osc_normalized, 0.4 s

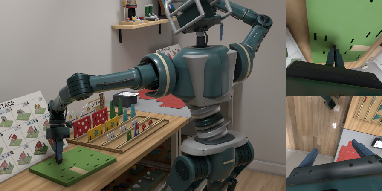R 361 -329 1258, 1 0 -100, 58 82 0, 110. L 253 581 849, -31 15 -94, -90 -35 24, 5. Base. Camera -1243 1032 1510, 83 -49 -26, -51 -86 -3

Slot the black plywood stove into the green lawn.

[0.000, 0.000, 0.000, 0.000, 0.000, 0.000, -1.00, 0.016, 0.012, 0.003, 0.009, -0.010, 0.001, 1.00, 0.000, 0.000, 0.000]
